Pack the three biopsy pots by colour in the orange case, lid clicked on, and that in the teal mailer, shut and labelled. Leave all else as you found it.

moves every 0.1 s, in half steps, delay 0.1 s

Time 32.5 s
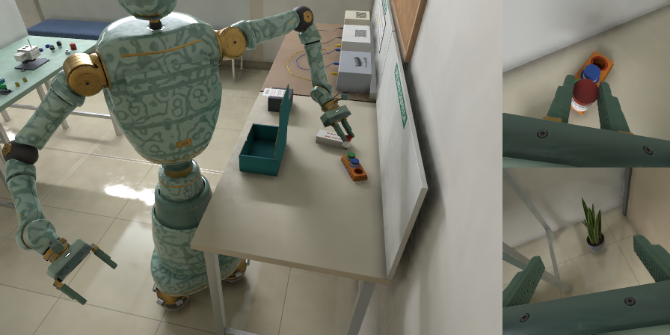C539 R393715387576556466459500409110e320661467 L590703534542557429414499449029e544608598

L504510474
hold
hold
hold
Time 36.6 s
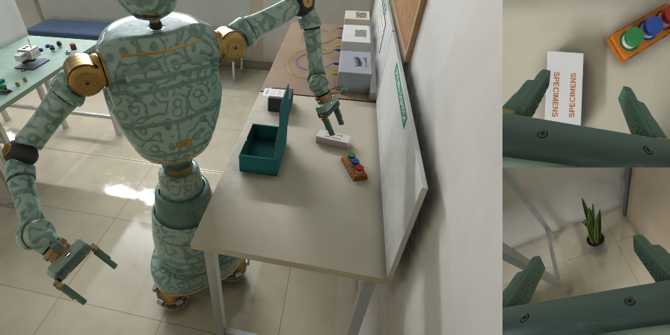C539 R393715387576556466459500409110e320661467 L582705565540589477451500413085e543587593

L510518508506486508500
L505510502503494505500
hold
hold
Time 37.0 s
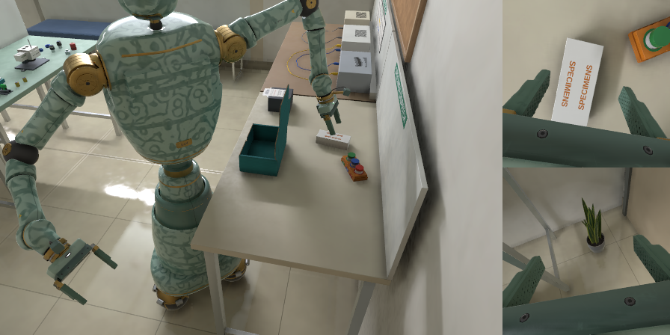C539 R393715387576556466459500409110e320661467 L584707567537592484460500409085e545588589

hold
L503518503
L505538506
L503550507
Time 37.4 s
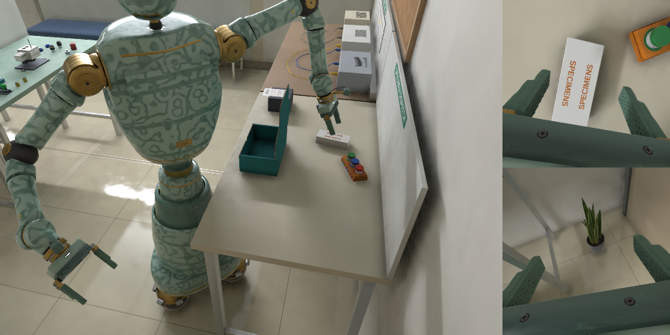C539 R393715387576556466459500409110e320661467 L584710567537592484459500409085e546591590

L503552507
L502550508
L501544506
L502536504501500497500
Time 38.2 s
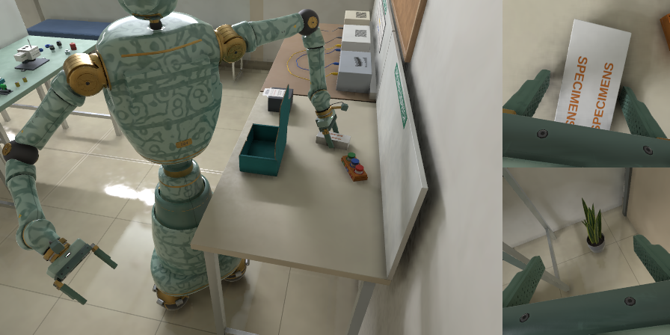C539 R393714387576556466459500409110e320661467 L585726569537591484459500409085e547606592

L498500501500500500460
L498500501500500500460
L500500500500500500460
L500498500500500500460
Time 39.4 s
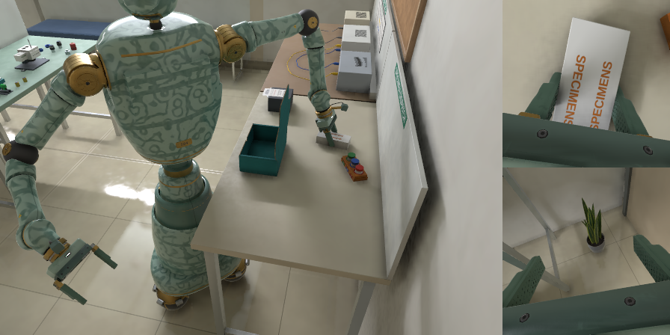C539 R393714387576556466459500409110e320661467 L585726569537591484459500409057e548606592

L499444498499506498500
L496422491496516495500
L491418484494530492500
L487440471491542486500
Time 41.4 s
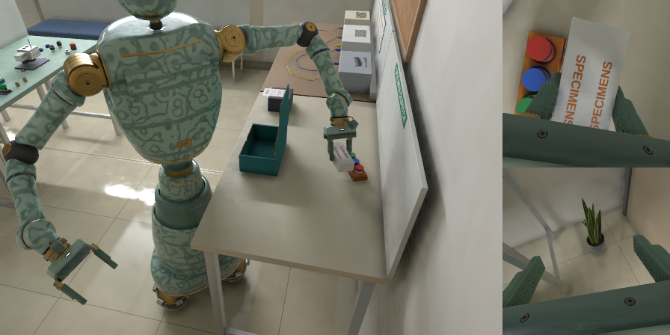C539 R393714387576556466459500409110e320661467 L580711519507591460401500483057e548617592

L508500503499500498500
L518500505500500496500
L528500509498498492500
L536498512497498488500
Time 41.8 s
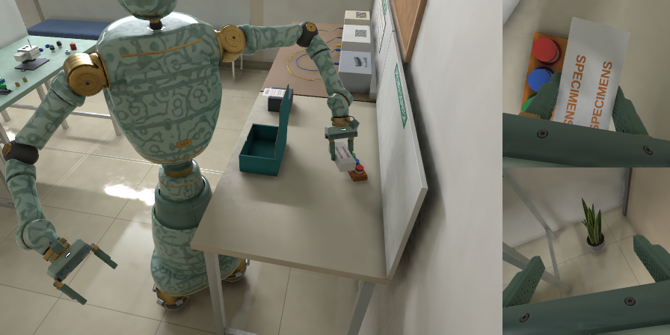C539 R393714387576556466459500409110e320661467 L583711520510591459402503483057e548617592

L542498514496500486500
L543498513497500484500
L538500511498498486500
L531500510499498489500
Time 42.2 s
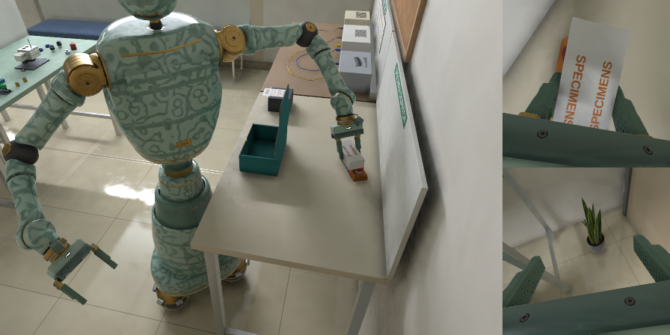C539 R393714387576556466459500409110e320661467 L592711522519588457402513482057e548617592

L519510507499500494500
L508522503
L503528501
L503528501
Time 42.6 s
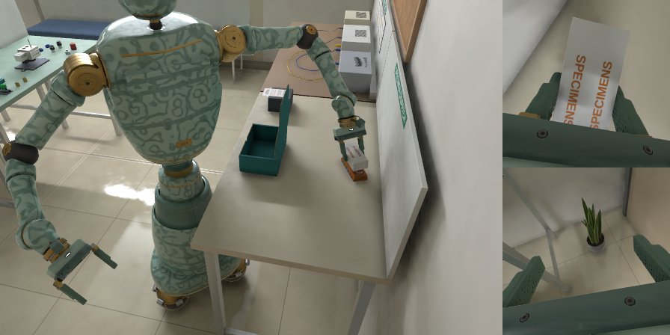C539 R393714387576556466459500409110e320661467 L594715523522588457403515482057e548620590

L501524502
L501520502
L503512497
L510502493
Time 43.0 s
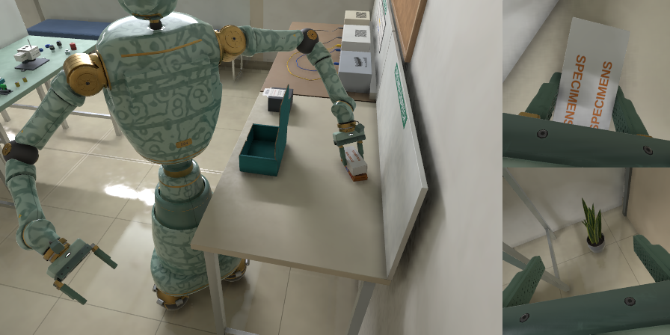C539 R393714387576556466459500409110e320661467 L595720523522588457403515482057e549623589

L514498491
L514500491
L514504496503500507500
L510506498506500517500
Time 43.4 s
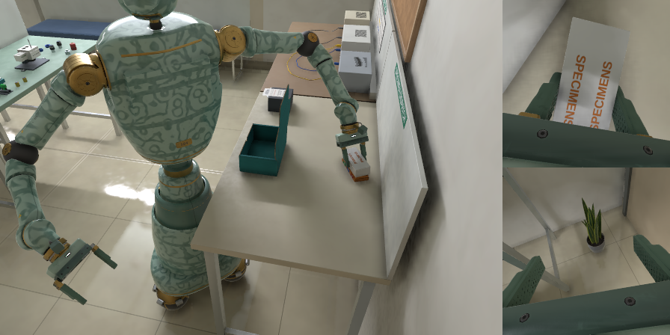C539 R393714387576556466459500409110e320661467 L598720521520588458403513482057e549625586

L507508497506500522500e508516470
L505510497503500521500
L503510497501500513500
L500512500
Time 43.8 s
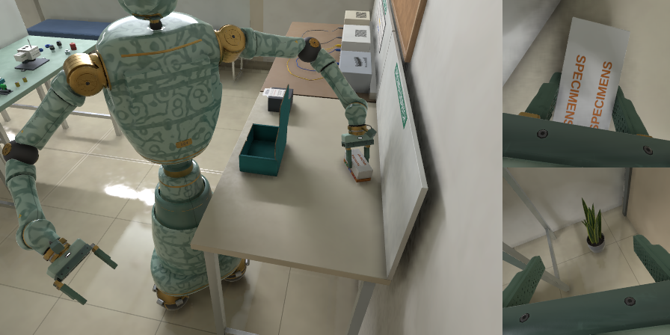C539 R393715387576556466459500409110e320661467 L599722520508591460402500483057e550628581

hold
hold
hold
L498512501
L498516501
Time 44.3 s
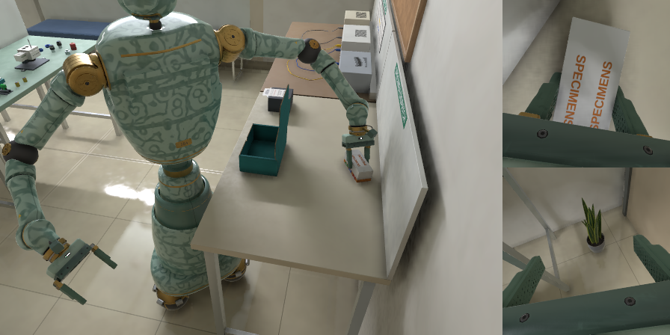C539 R393715387576556466459500409110e320661467 L599722520508591460402501483057e550629581

L498520501
L499522503
L498522501
L498524501
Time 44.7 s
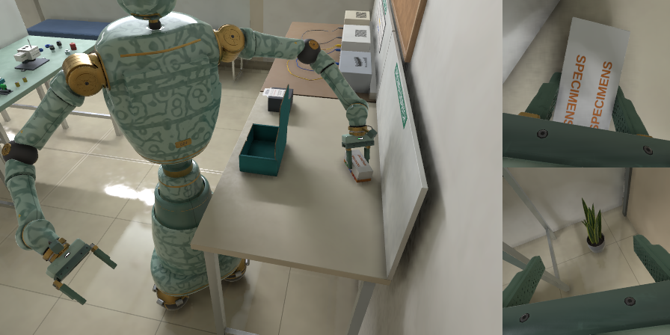C539 R392715387576555466459500409110e320661467 L599722521508591460402500482057e550629580

hold
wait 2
R492504502497510493500 L498512501
R481512502493520485500 L498496501
R470516512489528481500 L497470499500502500500
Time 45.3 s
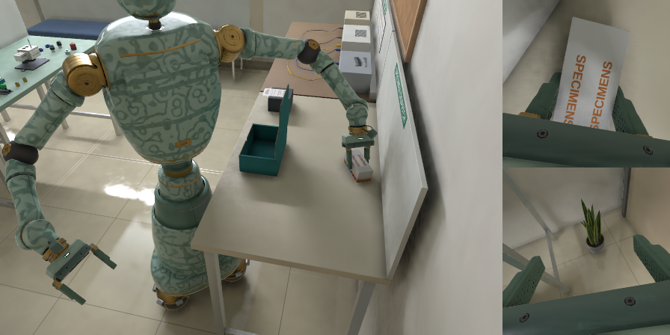C539 R391716387576552462455500411110e320664472 L599722521508591460402500482057e550629581

R464516519486532478500 L494442492497506499500
R467512528484536479500 L484416474493508499500
R474506534485540483500 L473404455488512499500
R485496540486540484500 L458410433487514500500
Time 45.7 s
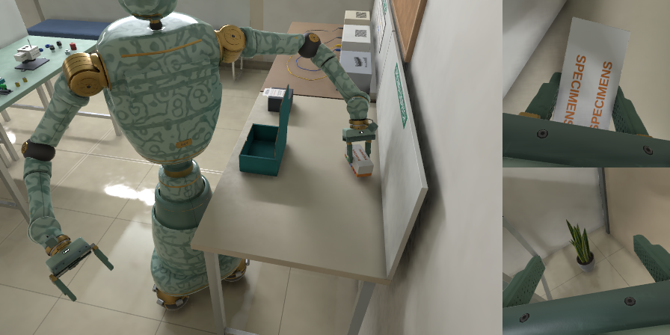C539 R384718392571536440435500424110e324674492 L597709517506590457401500487057e550621586

R494488545486540489500 L446424417484516499500
R505480548487542491500 L438436408484518499500
R513472551490542492500 L433440407483518501500
R521460550491540495500e496486553 L434442414483518501500
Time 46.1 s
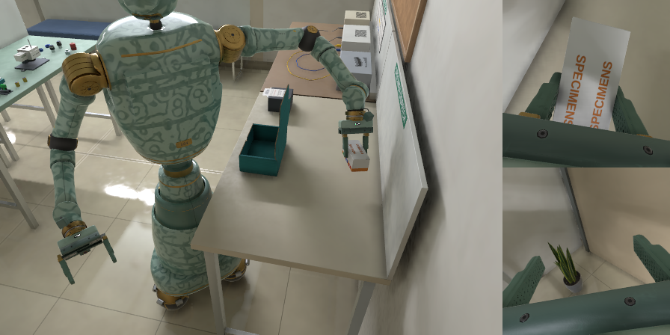C539 R384716402551525418415500447110e333679514 L585694499501585447400501499057e550619586

R528450547494536496500 L437444421485518500500
R540438539499528498500 L434440424485518500500
R556422527505518502500 L430432424484520503500
R569416510511506504500 L426426426482522504500
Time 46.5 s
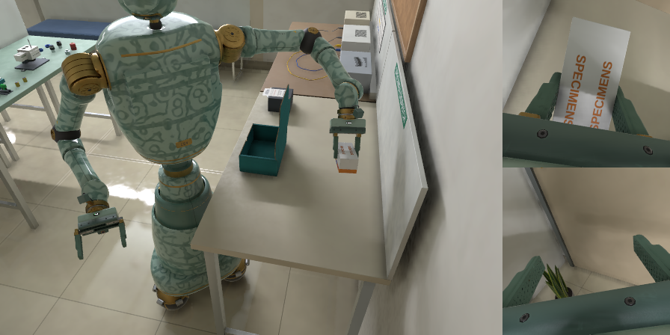C539 R391704411531522407405500468110e327675514 L571681482493578438401501512057e551620582

R573414495516494506500 L423420428482524504500
R570420485519486507500 L423418432485522505500
R564428482519482507500 L423416434486522504500
R551442481515484504500 L423418438486520504500e509496458
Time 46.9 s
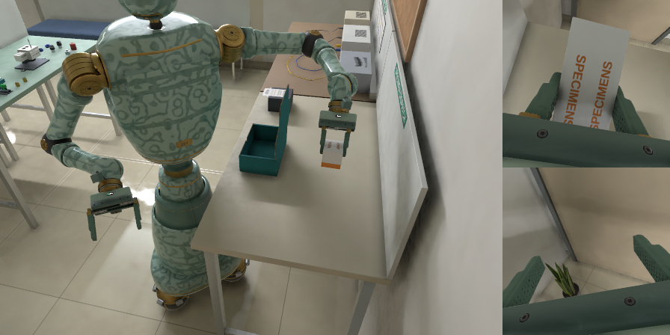C539 R406686410534534412407500464110e327677494 L555664467480570432404500528057e553621575

R535456484511490504500 L420416442488520503500
R520476491 L419416445489518505500
R507490497 L417418444491518504500
L420422446493516503500
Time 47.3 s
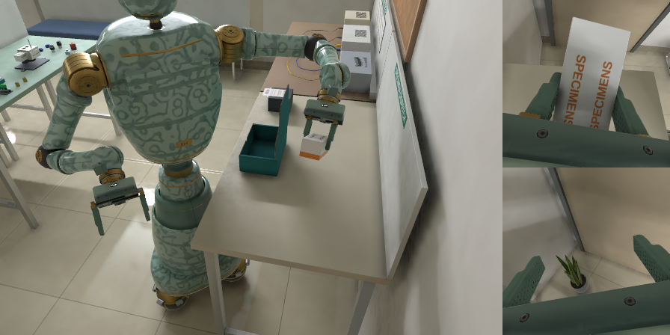C539 R413679407538540417409500458110e331678485 L538647455468564430409500542057e555620564

L423424452493516503500
L437440463494516505500
L456458476494514505500
L477476489494510505500
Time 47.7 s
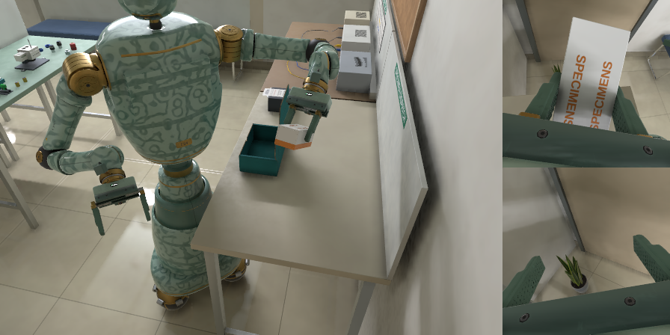C539 R413678407538540417409500458110e330677485 L523633445458560432415500552057e555619552

L492490497
hold
hold
B500500501
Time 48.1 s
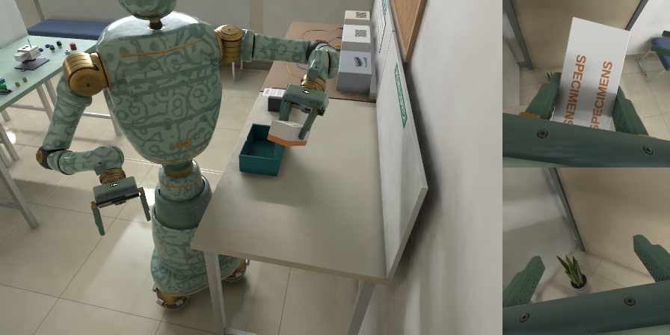C539 R413678407538540417409500458110e330677485 L521631444455558432416499555057e555619551

B497500506
B492500516
B487500528
B482500538
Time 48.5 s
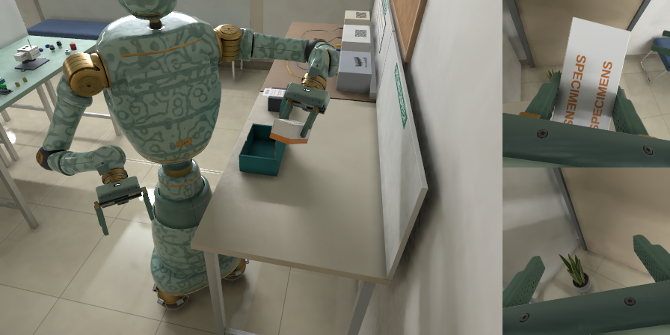C539 R418679409542540418411500454110e332677484 L524631451458558430414499551057e553619560

L499496503 B477500548
B473499557
B470499565
B467499570
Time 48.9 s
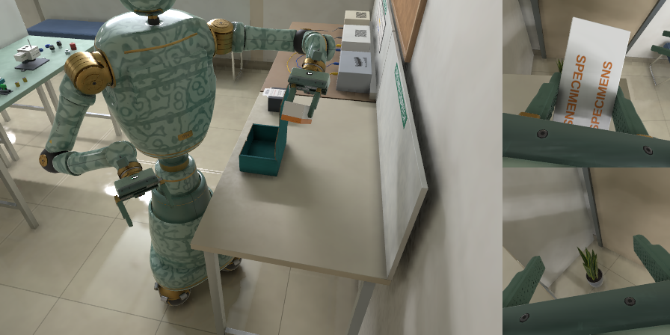C539 R433678420554540426420500441110e336677480 L531631479470558424407499536057e542619590

B464499576
B463498579
B462498580
B462498580
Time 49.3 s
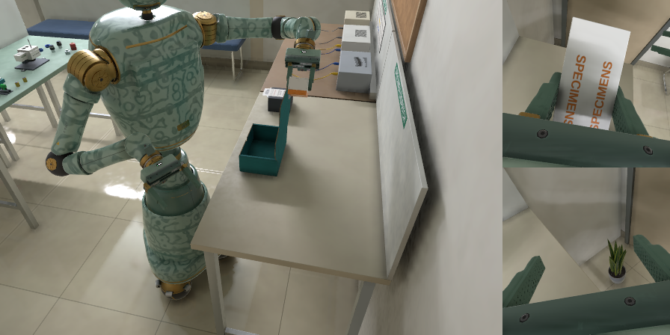C539 R451678440570540441435500424110e343677475 L534631520488557419401499514057e518619630

B463498579
B465498576
B467499571
B469499565
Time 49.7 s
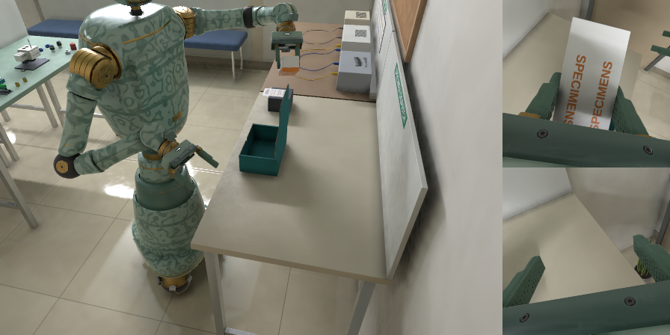C539 R464678463581540458454500411110e351677473 L526631559507557418400500491057e487619663

B473499557
B477499548
B482500539
B487500529
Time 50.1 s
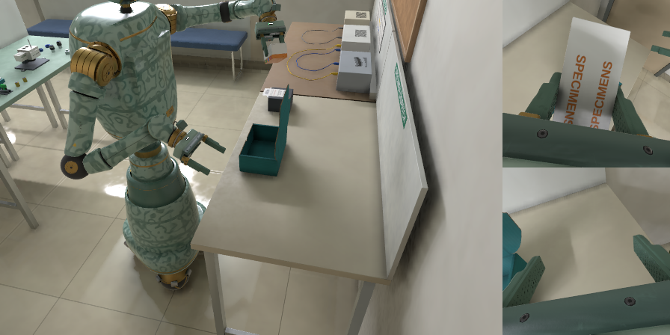C539 R470678479587540471468500405110e356677472 L517631583519558420403500477057e462619681

B492500517
hold
hold
hold
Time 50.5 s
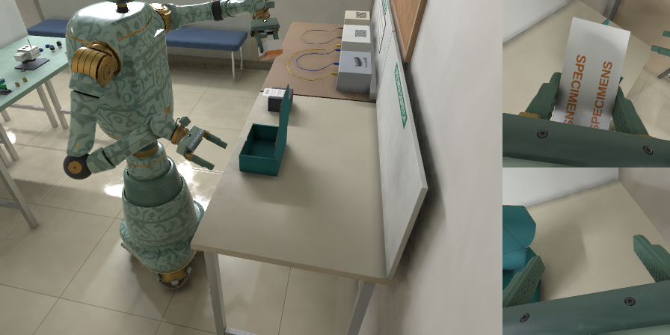C539 R470678482588540473471500404110e358677472 L515631588521558421404500474057e457619684

hold
hold
hold
hold
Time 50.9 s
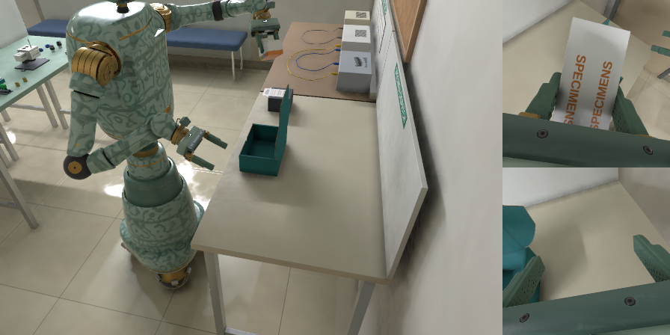C539 R471678482588540473471500404110e358677472 L515631588521558421404499474057e457619684

L499502498
L492514488505506502500
L486532475510512502500
L482554456514514502500
L477574440517516503500
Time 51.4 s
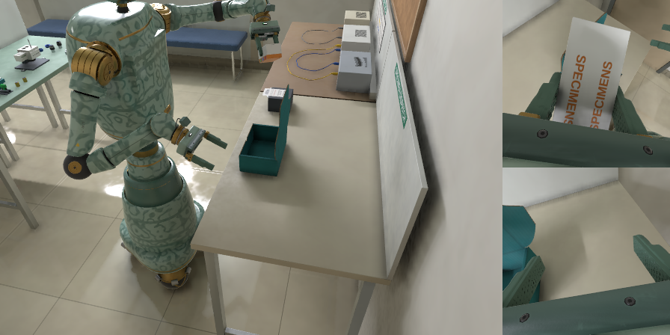C539 R471678482588540473471500404110e358677472 L513636584516562423402500479057e460621679

L476584434517516503500
L475590432519518502500
L475592432518518501500
L474590433520518500500
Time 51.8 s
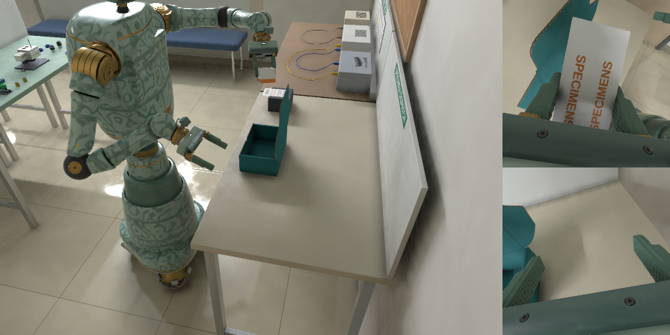C539 R471678482588540473471500404110e358677472 L508655570505572431400499492057e468625667

L471592436522518501500
L467592438524520500500
L463590442523520498500
L462588445522520496500
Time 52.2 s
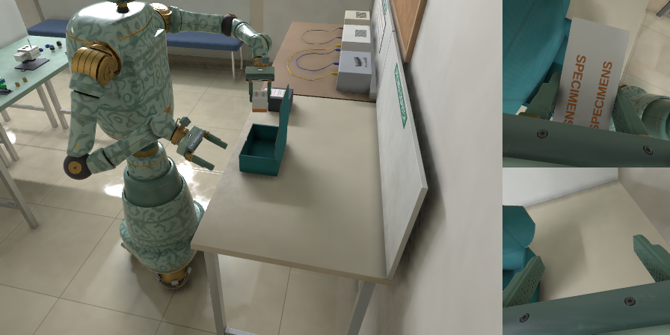C539 R471679482588540473471500404110e358677472 L502675556496582444400499506057e473630651

L471584452521518497500
L488574459521516497500
L505554473514512498500
L517530485507508497500
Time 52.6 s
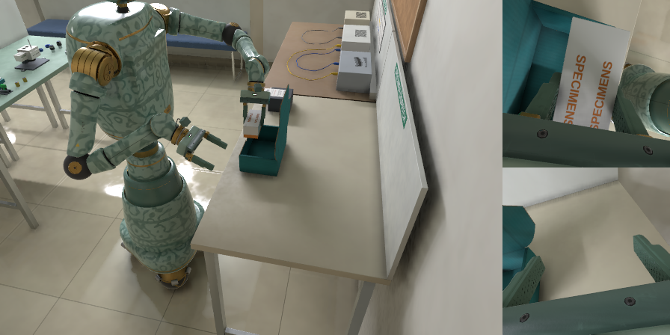C539 R471679482588540473471500404110e358678472 L497693546491590458402499519057e475633635

L514512496504504498500
L504502500
hold
hold
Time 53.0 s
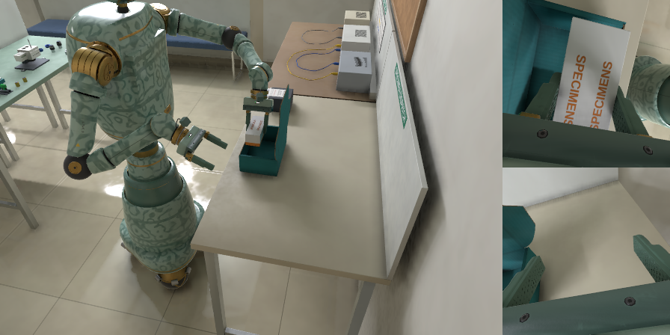C539 R471678482588540473471500404110e358677472 L500696545491591461402500522057e475633632

hold
L513512500
L527528501
L529544500
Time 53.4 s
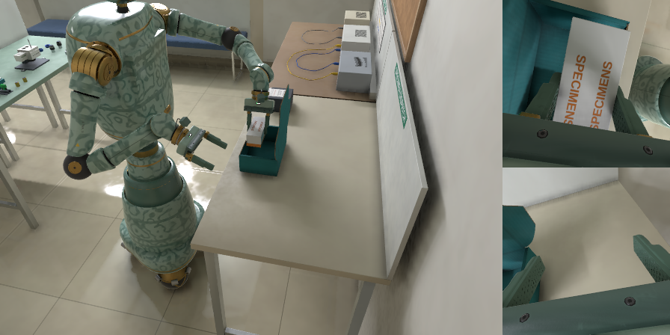C539 R470678482588540473471500404110e358677472 L502699545490591460402499522057e475635630

L522552501
L512562501
L504564500
L500556500
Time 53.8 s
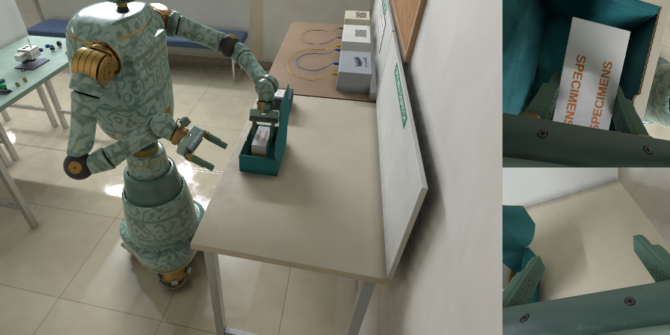C539 R471678482588540473471500404110e358677472 L506712545490591460402499522057e472641625

L498544501
L499532503
L498522501
L498510501
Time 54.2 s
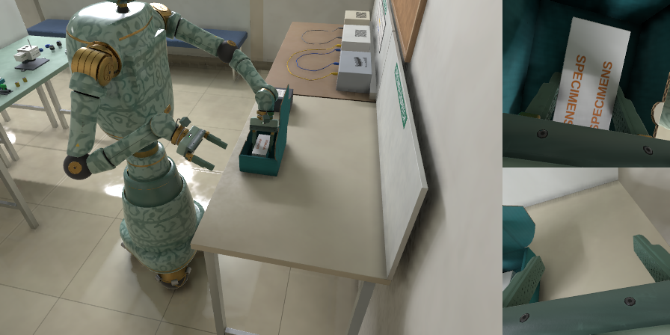C539 R471678482588540473471500404110e358677472 L505720545491591460402500522057e470645622

hold
hold
L500498500
hold
hold
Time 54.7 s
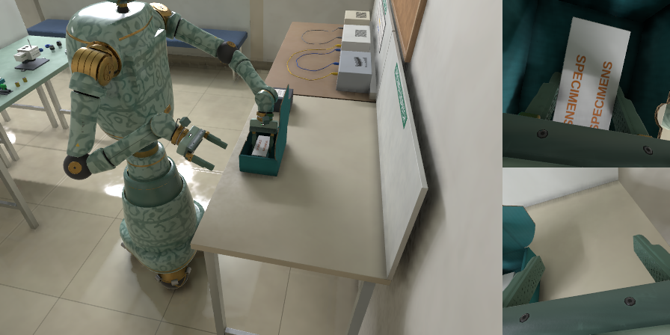C539 R471678482588540473471500404110e358677472 L505720545491591460402500522057e470646622

hold
L500498500500502500515
hold
hold
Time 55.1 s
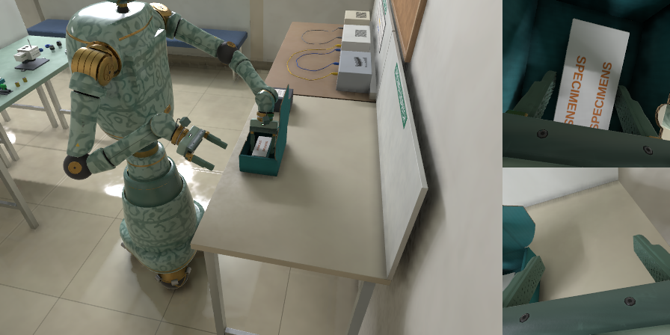C539 R471678482588540473471500404110e358677472 L505720544490591460403500523072e470645621

hold
L498496501
L498474501
L500450500
L500432500
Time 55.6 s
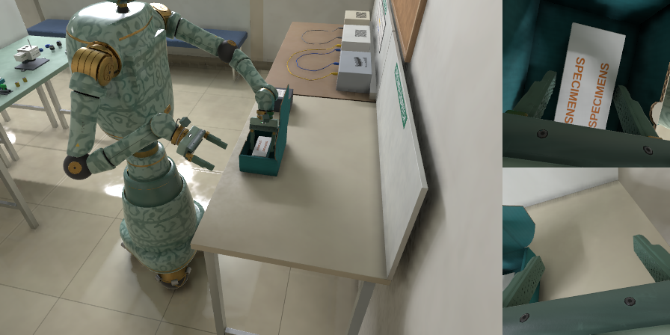C539 R471678482588540473471500404110e358677472 L505715545491591460403500523072e471643624

L496422502500498500518
L483430512496496500500
L467446528492494502500
L450462554486492504500
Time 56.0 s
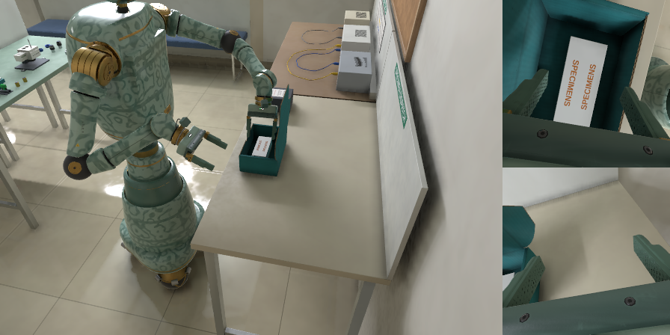C539 R471679482588540473471500404110e358677472 L502701547492590458402500520090e474636634

L438470577482490504500
L434480592480490505500
L437488597478492504500
L440494600476492505500
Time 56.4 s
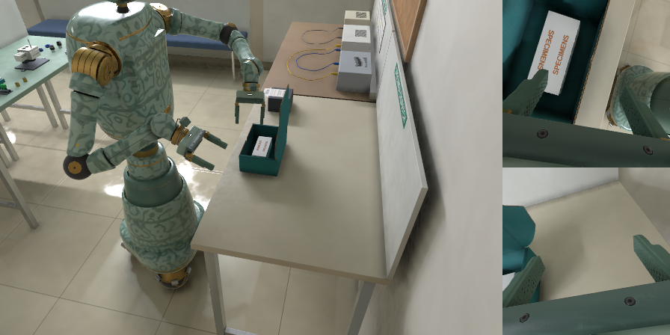C539 R471678482588540473471500404110e357677472 L489696565494583445401501513090e467638662

L444500603476490505500
L449506605473486504500
L455510604470482503500
L466516599468474502500
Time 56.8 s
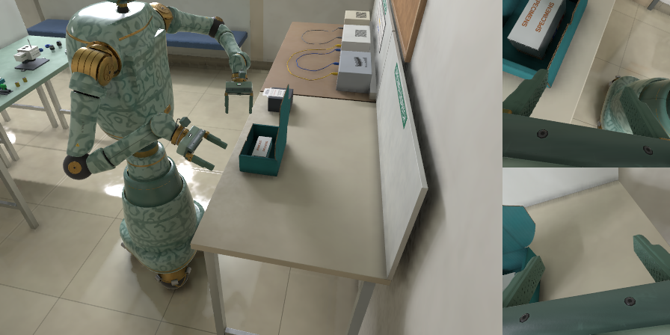C539 R471678482588540473471500404110e357677472 L479697587499571429400500502090e447637688

R503500501500498500480 L483520587467466500500
R518502511501490502500 L510524566470458496500
R538504525502482504500 L535524539472452493500
R566508538500472504500 L555522514479448492500
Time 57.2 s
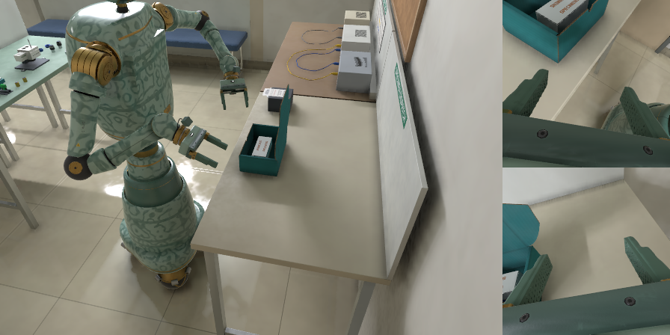C539 R474679485589541480477500403090e361677469 L480701601523553418404500473090e431636698

R586508548501466506500 L569518497481446493500
R589504549502466508500e597486477 L574506479486450493500
R583502547501468511500 L575498472491456495500e558508464
R578500546500470515500 L580488472499460498500e557508461
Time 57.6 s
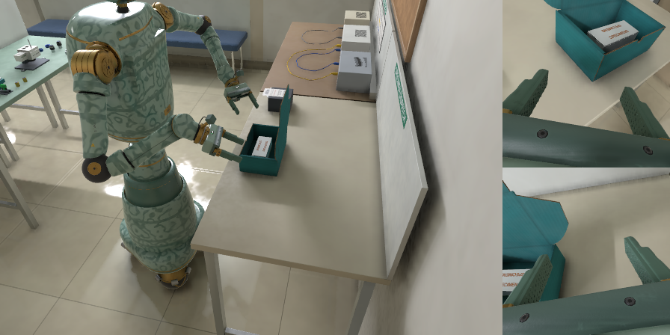C539 R493680495589546500501500400090e381674464 L495703598553543427419500441090e438640693

R577498548498470521500 L583470466503464503500e567496454
R573498544498472519500 L589448459508472507500
R558504531499480512500 L585432459510480513500
R536506516501490506500 L575424463513488514500
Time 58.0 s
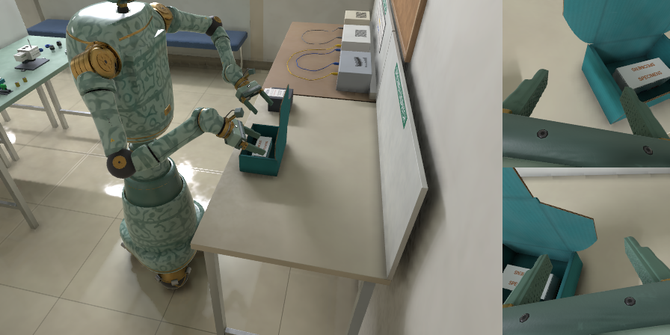C539 R508681503581556515519500402090e400668464 L514693590565549442433500425090e453635683

R514504507 L566426467513492514500
R503500501500498500500 L558440469508494512500
L547466472503494507500
L533486480501494502500
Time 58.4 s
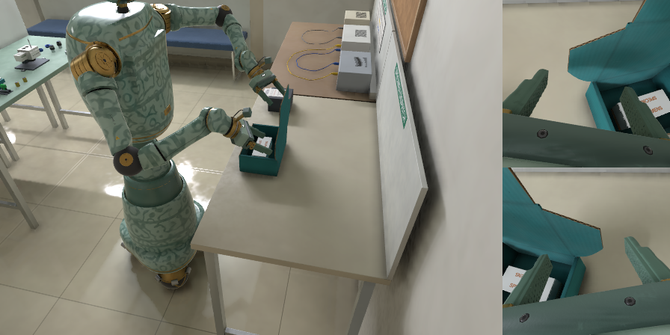C539 R510681504580557517521500402090e402667464 L526681583564557448437500422090e464622674

L516496491
hold
hold
hold
R518514505 L514514491
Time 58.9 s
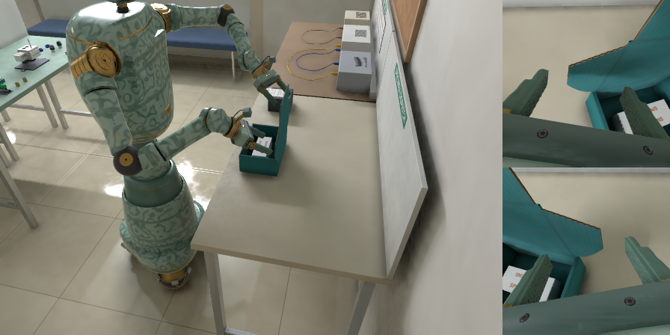C539 R510681504580557517521500402090e402667464 L528681582565557450438500421090e466622672

R537526509 L527530481
R547532511498500501500 L534536478
R541530512498500501492 L532532479501498502492
R525518515 L514520483
